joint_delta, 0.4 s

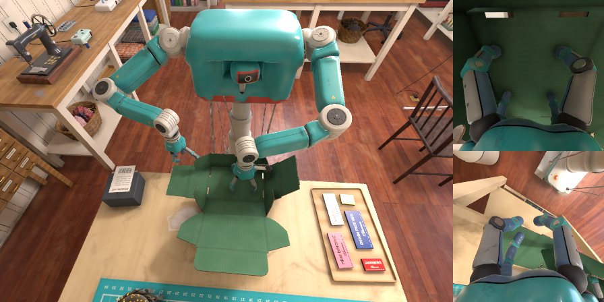R joints 41 59 -54 125 67 -90 -9, 340 -251 940, 0 3 -100, 22 97 3, 103, tips 0 -20 123, 20 0 123, 0 96 108, -20 0 123. L joints 70 20 -78 84 -107 81 122, 426 26 914, 0 -1 -100, 71 71 -1, 103, tips 0 59 123, 61 0 123, 0 -57 123, -61 0 123. Torso joints 549. Base. Camera 831 6 1683, -58 -7 -81, -8 100 -2

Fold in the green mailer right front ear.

R578417474418517477397499t500500500i500500500m500501499r500500500 L493495490494490493502484t500500500i485500502m500505502r511500502 B500500500
